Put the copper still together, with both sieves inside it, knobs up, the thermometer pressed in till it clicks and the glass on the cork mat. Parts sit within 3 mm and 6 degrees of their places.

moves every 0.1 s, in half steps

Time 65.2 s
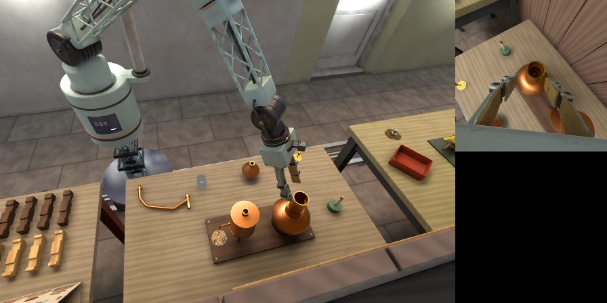C550 R569684363540589478451500413074e470520417

R502466570502492504500
R530490572502490504500
R556510575500490502500
R572526572500490500500
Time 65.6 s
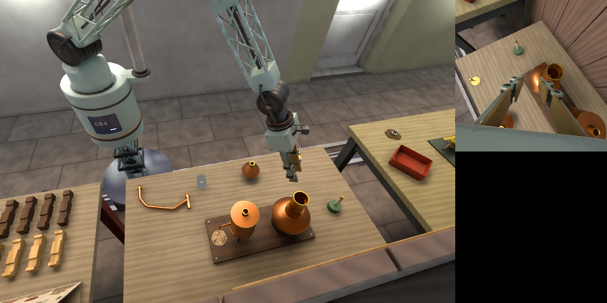C550 R576683379541589481457500409044e471517426

R582534570500488500500
R582540570502488500500
R578544572502488498500
R570544576500488496500
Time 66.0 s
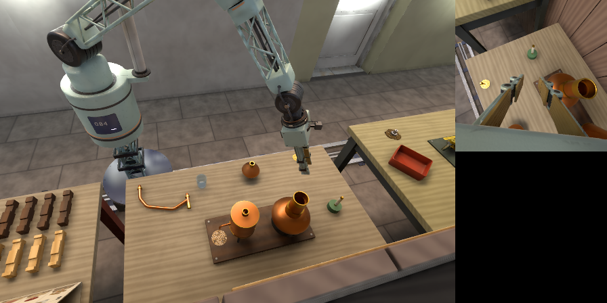C550 R593691393541590484465500406044e482527433

R565544583500488496500
R557546587500488496500
R547548592500488496500
R539548596502488496500
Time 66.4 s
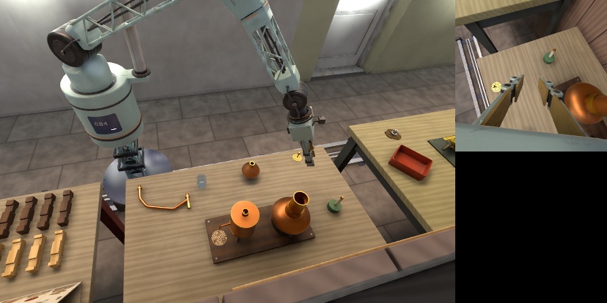C550 R604701411543589487473499404044e491536442

R528548601502488498500
R522548601500488498500
R514548601500488498500
R511554600502488498500
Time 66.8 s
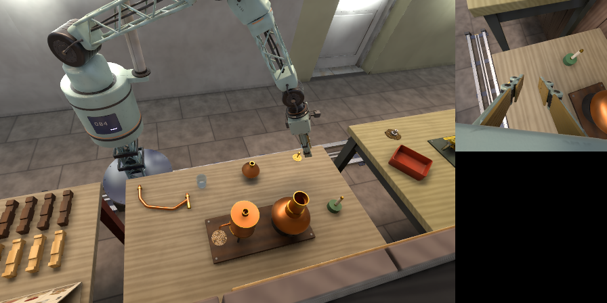C550 R609711432544589491481499402044e497543453

R509558596502490498500
R507562586502492498500
R508562568500492498500
R504554542
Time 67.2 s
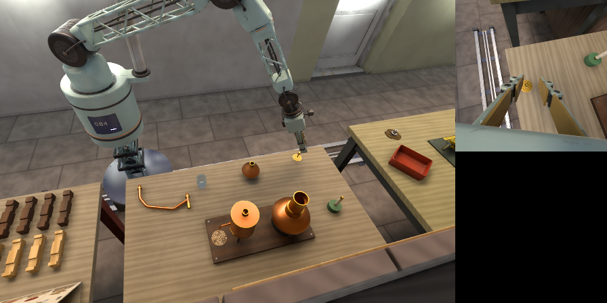C550 R610722447545589493486500401044e503552461

R501542524
R501524512
R500510506500500500500
hold
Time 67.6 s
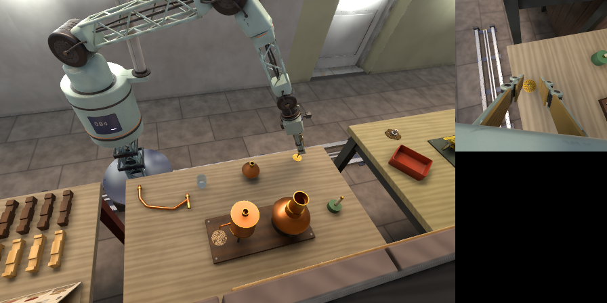C550 R610729450546589494487500401044e505557463

hold
hold
R500510500
R500522500
R500536500
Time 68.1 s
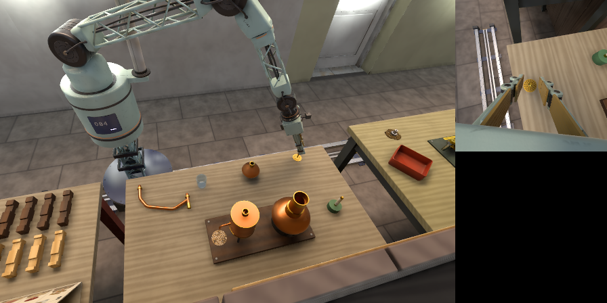C550 R610731450545589494487500401044e506558463

R500542500
R500538500
R500528498500498500465
R500514498
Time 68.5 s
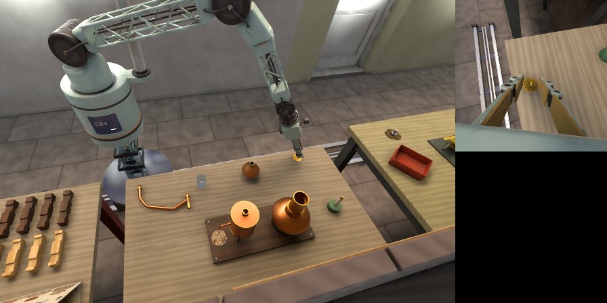C550 R610738450545589494488500401042e508564463

R500508500
hold
hold
hold
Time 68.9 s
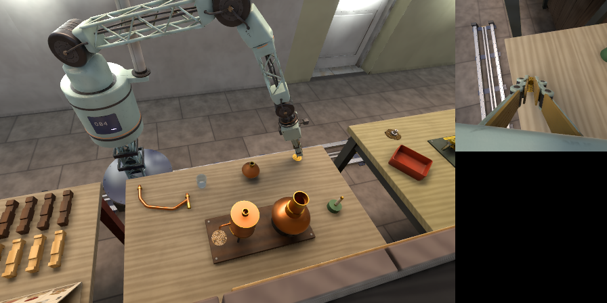C550 R610739450545589494488500401012e508565463

hold
hold
R500488500
R500474500
R498450496500502500500
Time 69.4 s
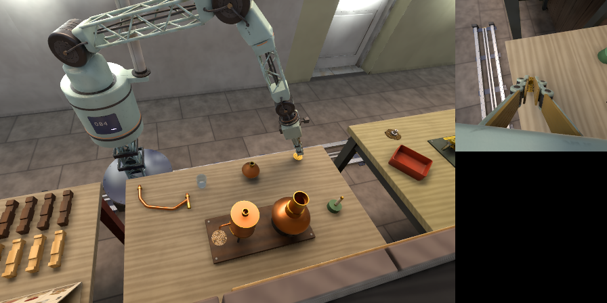C550 R610736450546589494488500401012e507563463

R495434490
R493414478
R488406467500504502500
R483406453502506502500
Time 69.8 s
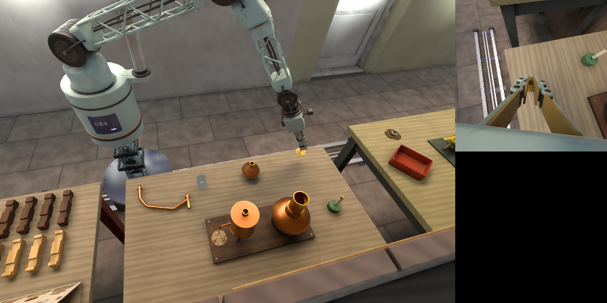C550 R608718444546589493485500401012e502549461

R481410441500508502500
R476418431500508502500
R474424421500508502500
R473432417500510502500
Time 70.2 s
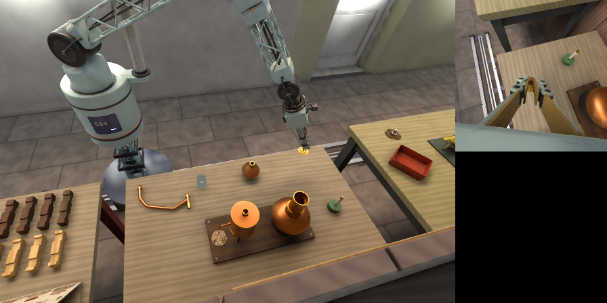C550 R603700429545589491480500402012e493535454

R471436415500510502500
R471440411500510502500
R469444408500512502500
R471450405498512500500
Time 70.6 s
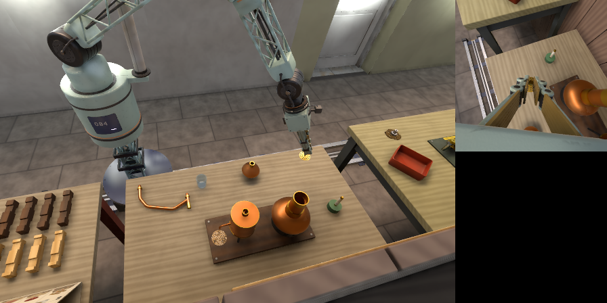C550 R598689413544589489473501404012e485526444

R469452406498512500500
R469452404498512500500
R467454404500512502500
R469458404500512502500
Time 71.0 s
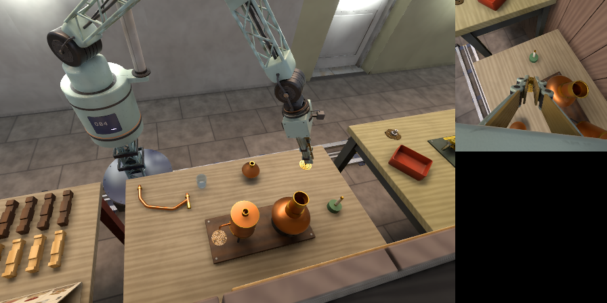C550 R590678391543589485464501407012e478520435

R469460402498512500500
R467464402498512500500
R465470402498512500500
R464476400498512502500
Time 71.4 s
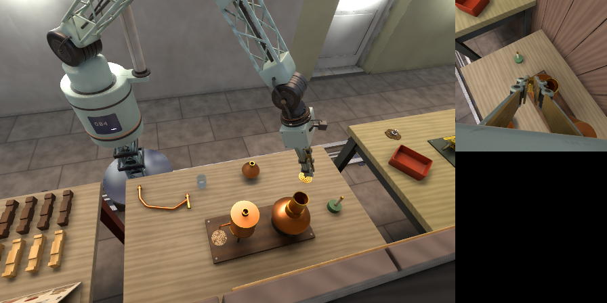C550 R583671370541589481457501410012e471516426

R469484404498512500500
R476502421498512500500
R481520441498508500500
R488528465
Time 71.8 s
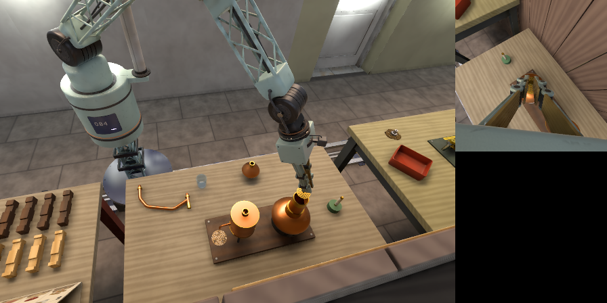C550 R578673355539590479451501413012e468518417

R495528484498502500500
R498516498
R500506502
hold
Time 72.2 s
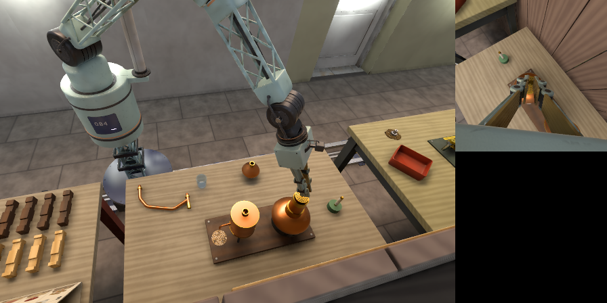C550 R578676354539589478451500413012e469520416

hold
hold
R502504500500502498500
R504508500498502498500
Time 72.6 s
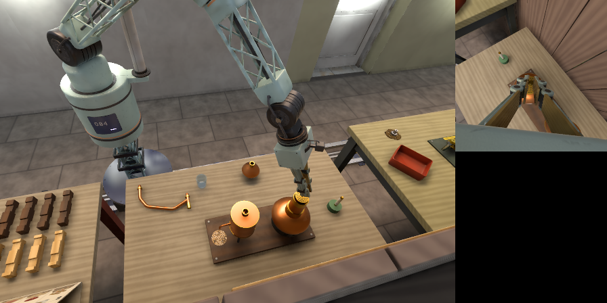C550 R578676354539589478450500413012e469521416

R504510500
R500508500
R498510500
R500512500
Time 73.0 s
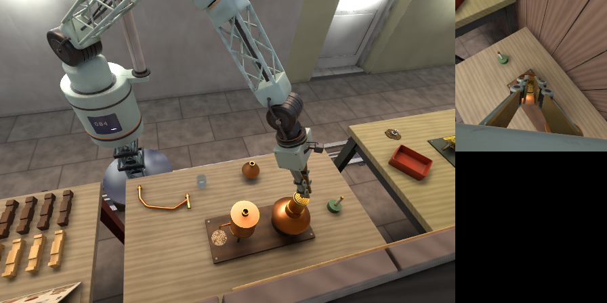C550 R578678354540589477450500413012e470522416

R500510500
R500510500
R500510500
R500512500
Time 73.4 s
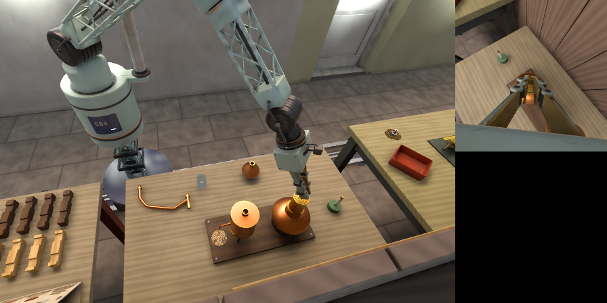C550 R578681354539589477450500413012e471523415

R500510500
R500510500
R500510500
R500510500
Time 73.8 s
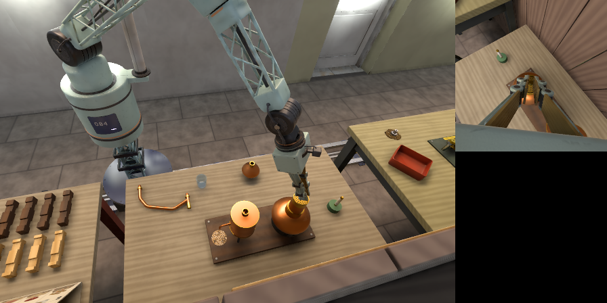C550 R578683354539589477450500413012e472524415

R500510500
R500508500
R500504500
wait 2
R500500500500500500514
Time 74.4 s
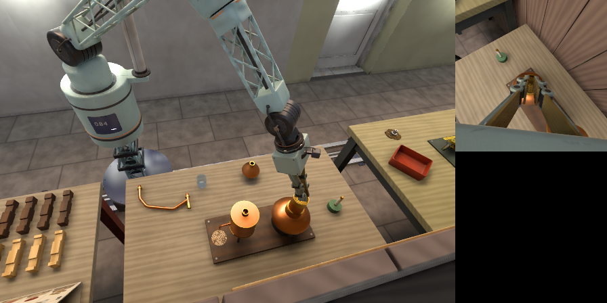C550 R578684354539589477450500413012e472525415

hold
hold
hold
hold
hold
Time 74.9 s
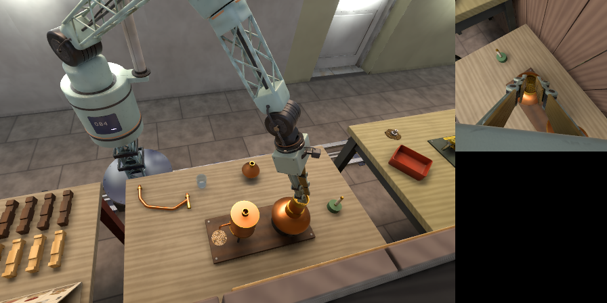C550 R578684354540589477450500413026e472525415

R498496502
R492486504
R485476513
R477472523500498500500
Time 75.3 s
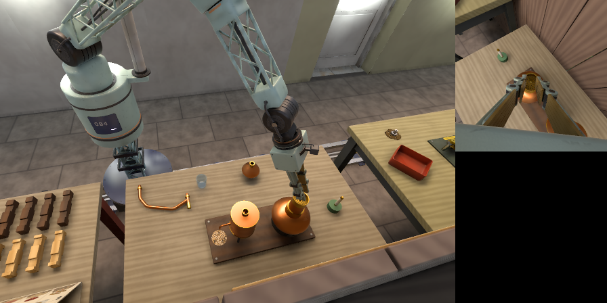C550 R576681356540589477450500413027e471523416

R468484542500496500527
R457502564502496502500
R450518581502494502500
R451530589500494502500
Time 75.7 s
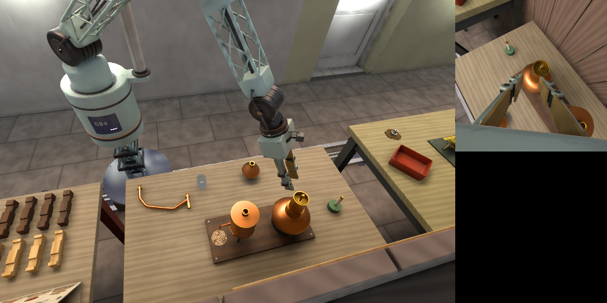C550 R567682369541588478453500412053e467515421

R449536593502492504500
R451540595502492504500
R451544593502492504500
R453546595502492504500
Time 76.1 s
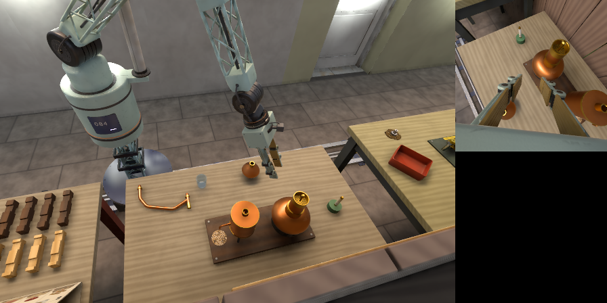C550 R556690388542589481458500409054e468512428

R455550599502492506500
R455550595502492504500
R457554590502490504500
R457558586504490504500
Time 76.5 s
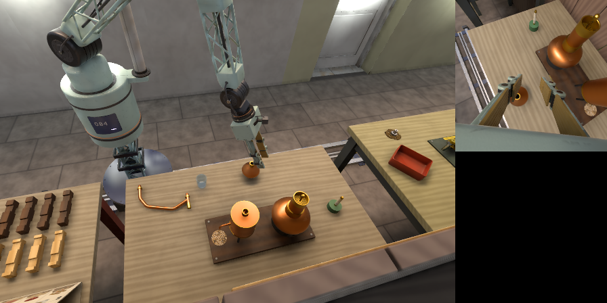C550 R548699406542589483463499407054e473514436

R462562576504492504500
R471562562502492502500
R480554541502494502500
R489542523
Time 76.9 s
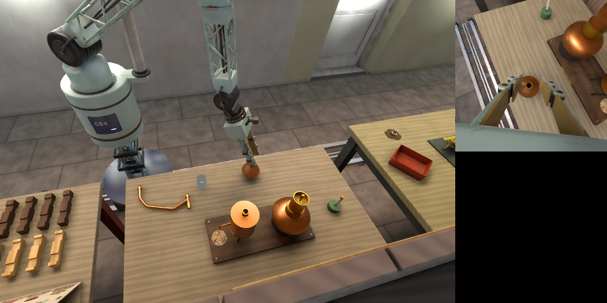C550 R541712419542590485468499405053e480521440

R496524508
R498510502
hold
hold
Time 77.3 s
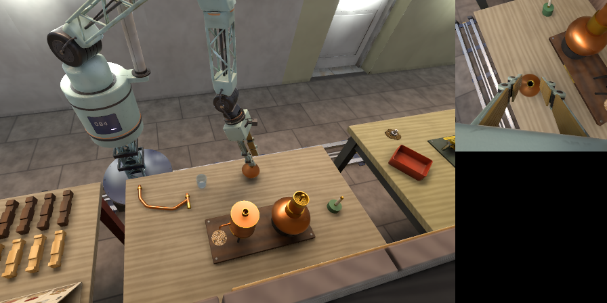C550 R540715420541590486468500405053e482524440

hold
R500510500
R500522500
R502534500
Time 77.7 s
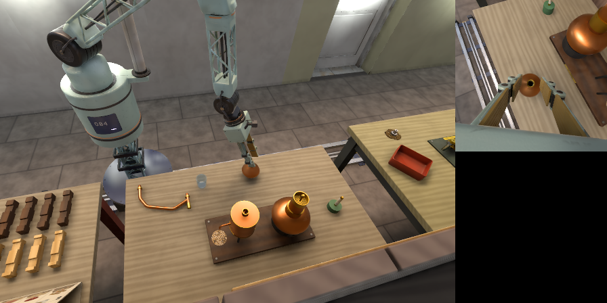C550 R541718420541590486468500405053e483525439

R500538500
R498534500
R500526500500500500465
R500514500
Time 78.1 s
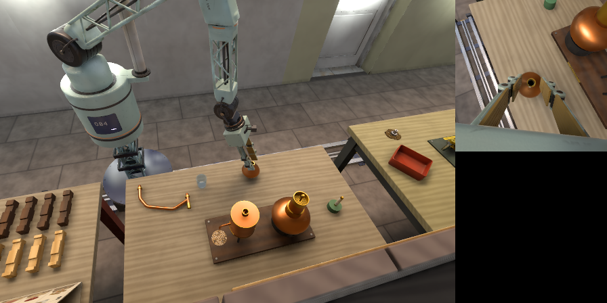C550 R541725420541590486468500405053e487532438

R500508500
hold
hold
hold
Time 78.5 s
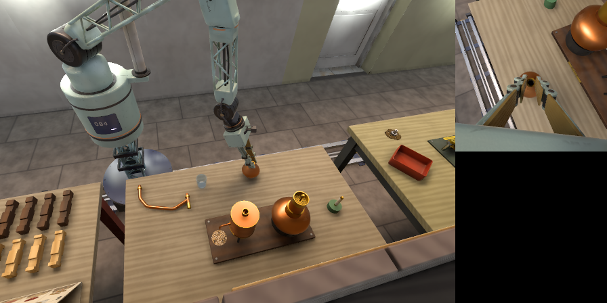C550 R541725420541590486468500405024e487532438

hold
hold
R500488500
R500472500
R500446498
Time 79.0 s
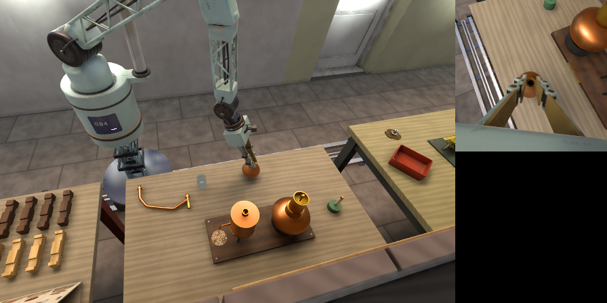C550 R541723420541590486468500405024e486530438

R502424496
R504404492
R509392485
R515390475500502500500
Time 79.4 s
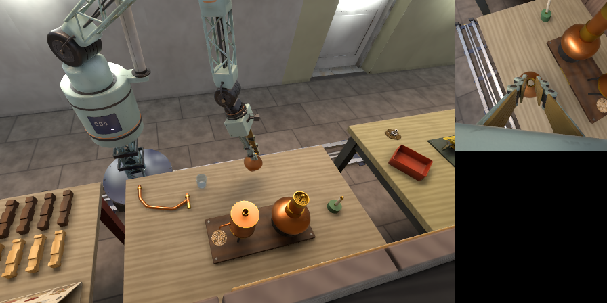C550 R541707419541590486468500405024e475515440

R518390467500504500500
R524394459500504500500
R529398452500506498500
R535406440500506498500
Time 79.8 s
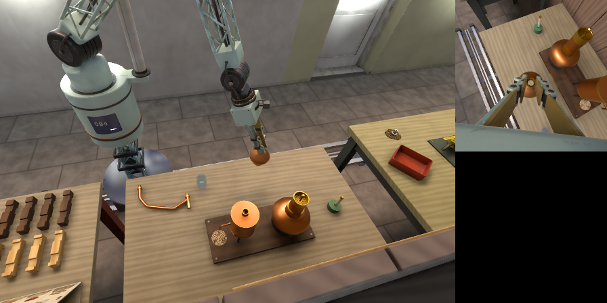C550 R545685411539591486466500406024e462500441

R538414432498506498500
R544424425500506498500
R546430417500508496500
R547438413498508496500
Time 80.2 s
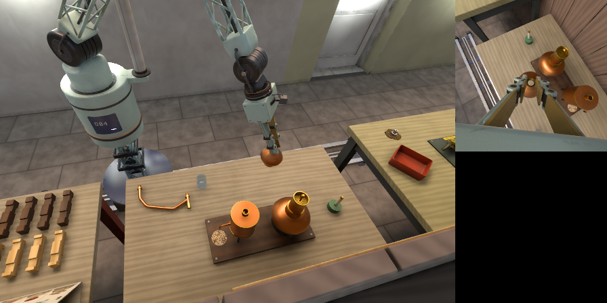C550 R555665395538591485461501408024e456496437

R549446411496508496500
R551454407496508496500
R553458405498508496500
R553464405498508496500
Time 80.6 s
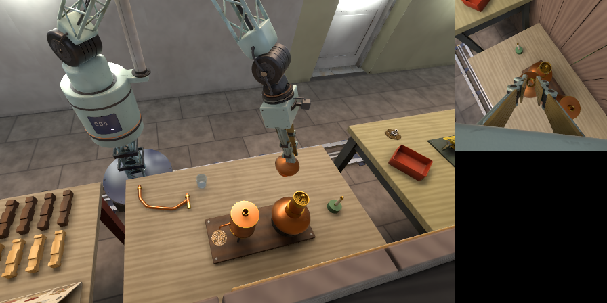C550 R566655376537591483456501410024e456499430

R553472405496508496500
R549488413496508496500
R544506425496506496500
R531530448496504494500
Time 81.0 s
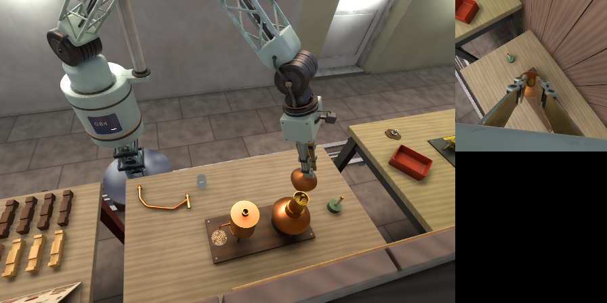C550 R576652358535592481452501413024e461508422

R516546471
R505546490
R500534500
R498518504
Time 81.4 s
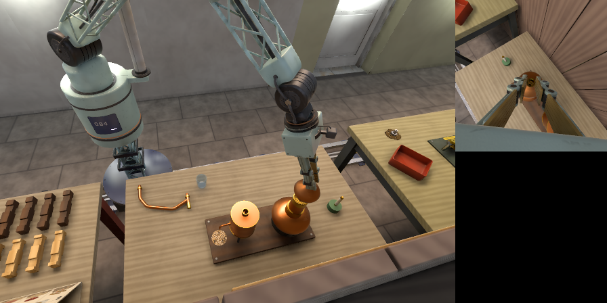C550 R578661353538590479451501413024e465514418

hold
hold
hold
R500500500
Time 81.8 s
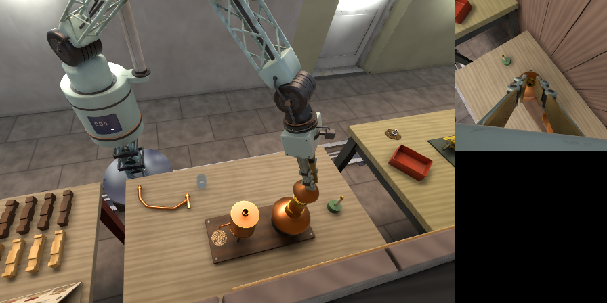C550 R578661354537590479451500413024e465514418

R500504500
R498506500500502500500
R498508500
R498508502
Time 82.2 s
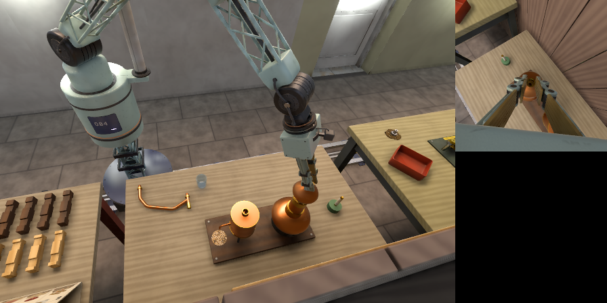C550 R578663354537590479450500413024e465515418

R500508502
R500508500
R500508500
R500508500
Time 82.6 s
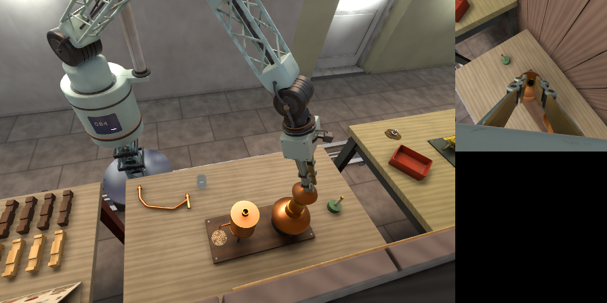C550 R578665354537591479450500413024e466516418

R498508500
R498508500
R500508500
R500508500
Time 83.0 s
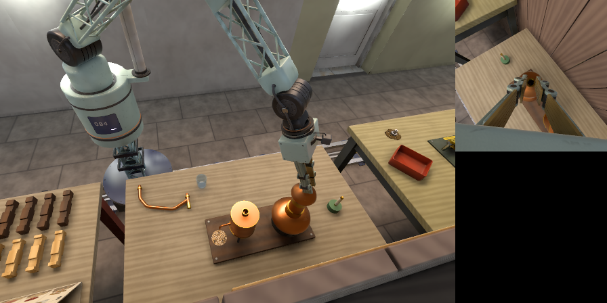C550 R578667354537590479450500413024e467517417

R500506500
R500506500
R500504500
hold
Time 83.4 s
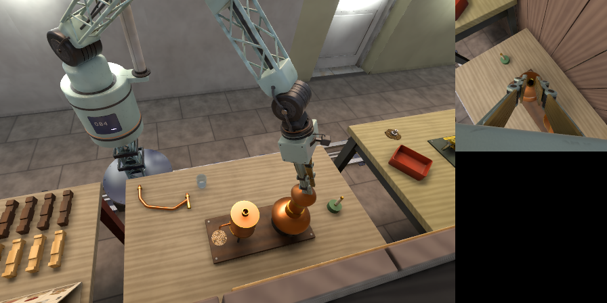C550 R578668354537590479450500413024e467517417

hold
R500502500500500502520
hold
hold
hold
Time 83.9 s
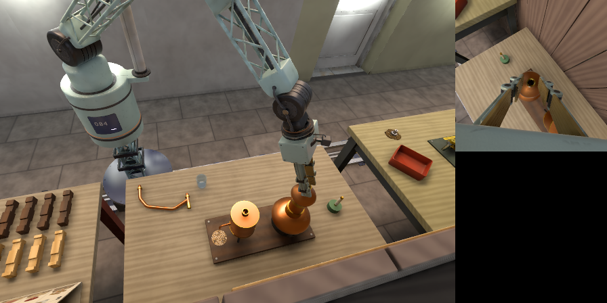C550 R578669354537591479450500413044e467518417

R498498502
R494490502
R488476507
R474462509498498500500
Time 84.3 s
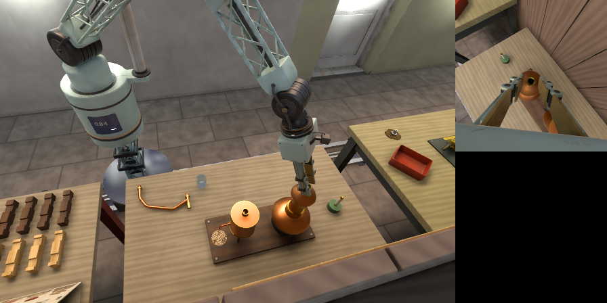C550 R577667354537591479450500413044e466516418

R455458514498496500496
R427472518498494504500
R407492517500494508500
R397514516501492510500
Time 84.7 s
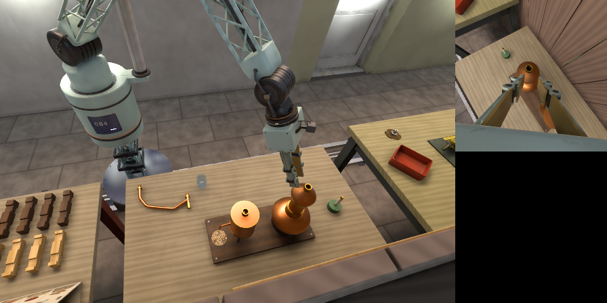C550 R563661358537590478453498412040e457505421

R391530514501492514500
R388540512501492514500
R392546512501490516500
R392550510503490516500
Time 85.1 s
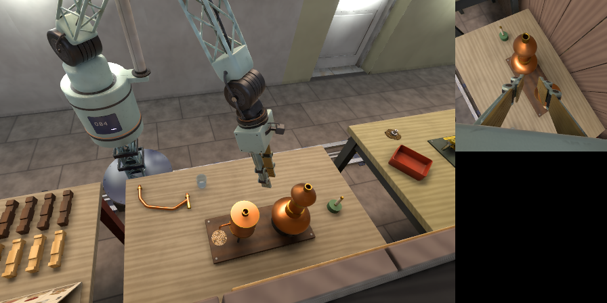C550 R543667361533592479459494409040e450499419

R396554508503490516500
R398556508503488516500
R396558508501488516500
R398558508501488514500
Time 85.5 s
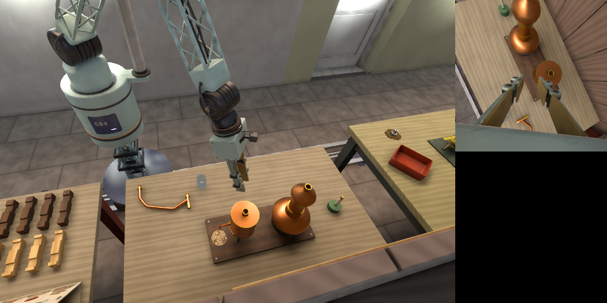C550 R518679362525595482468491406040e446499415

R398560510503490514500
R398560508503490514500
R400560507503488514500
R400556507503490514500
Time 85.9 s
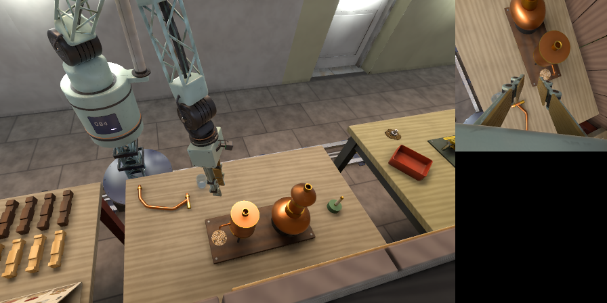C550 R500690364520597484476489404040e444502408

R400556507505490514500
R398558508505490512500
R400560505505492512500
R402560505507492512500
